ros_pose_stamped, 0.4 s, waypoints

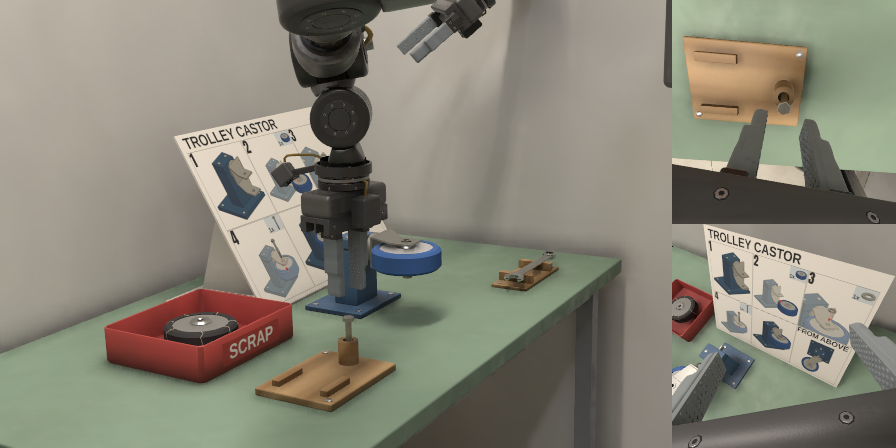R 604 -262 369, 66 39 -63, 54 -84 5, 110. L 495 225 115, 0 0 -100, -25 -97 0, 30. Base. Camera -53 1321 472, 44 -87 -22, -89 -45 -4
right_pose: {position: {x: 0.6037, y: -0.2621, z: 0.3691}, orientation: {x: -0.863, y: -0.267, z: -0.416, w: 0.100}}
right_gripper: {position: 0.1100}
left_pose: {position: {x: 0.4951, y: 0.2248, z: 0.1150}, orientation: {x: -0.992, y: 0.126, z: -0.001, w: 0.001}}
left_gripper: {position: 0.0300}
base: {forward: 0.0000, left: 0.0000, turn_left: 0.000}

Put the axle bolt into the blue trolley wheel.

right_pose: {position: {x: 0.6040, y: -0.2620, z: 0.3689}, orientation: {x: -0.863, y: -0.267, z: -0.417, w: 0.100}}
left_pose: {position: {x: 0.4958, y: 0.2252, z: 0.0780}, orientation: {x: -0.992, y: 0.126, z: -0.001, w: 0.001}}
left_gripper: {position: 0.0210}
base: {forward: 0.0002, left: 0.0000, turn_left: 0.000}
